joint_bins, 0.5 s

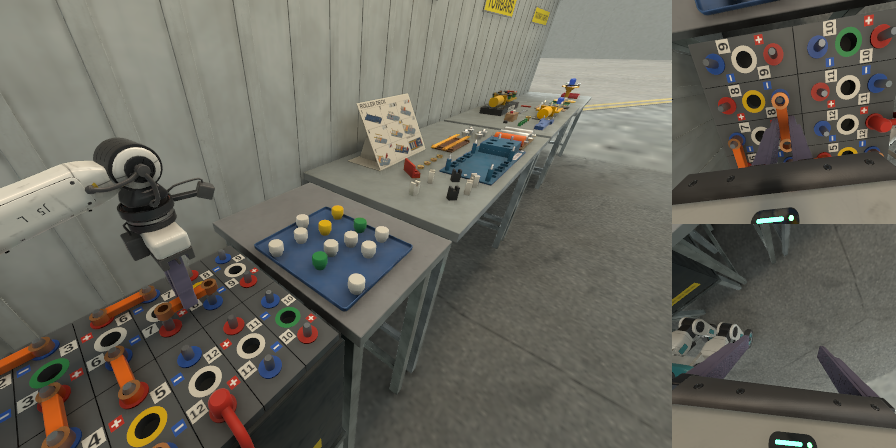R joints 32 111 -18 102 111 -102 5, 302 -527 208, 0 0 -100, 0 -100 0, 128. L joints 86 36 -77 80 -95 100 -8, 543 220 74, 0 0 -100, -77 -64 0, 17. Torso joints 314. Base. Camera 159 -12 463, 83 -11 -54, -13 -99 0

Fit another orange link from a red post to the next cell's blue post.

128 128 128 128 128 128 128 255 126 129 128 128 128 127 126 1 128 128 128 128
